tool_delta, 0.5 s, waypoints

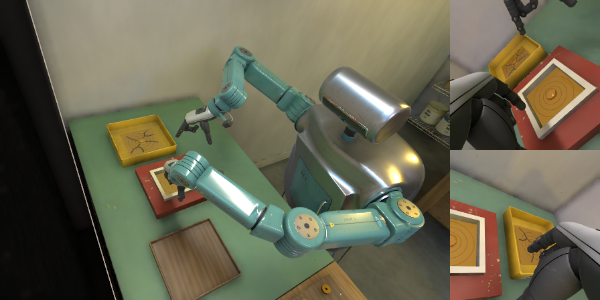R -4 650 739, 0 100 0, -99 0 12, 72, tips 16 -12 123, 16 106 124, 6 43 74. L -42 676 531, -1 100 -1, 51 0 -86, 46, tips 15 -5 123, 15 -89 124, 6 -43 75. Base. Camera 782, 11 68 73, 99 -16 0

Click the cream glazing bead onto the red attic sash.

R500500501500500500499t500500501i500500500m500500500 L491505492500500500501t500501500i500500500m501501499
